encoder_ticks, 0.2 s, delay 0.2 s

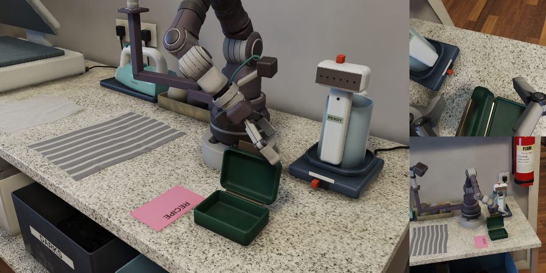R joints -3 31 6 116 -52 42 -83, 149 175 137, -39 57 -72, 82 57 0, 92. Camera 647 441 417, -69 -58 -43, -64 77 0
2013,2404,2112,3364,1461,2528,1102,92

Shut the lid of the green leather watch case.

2018,2419,2113,3362,1452,2524,1100,92
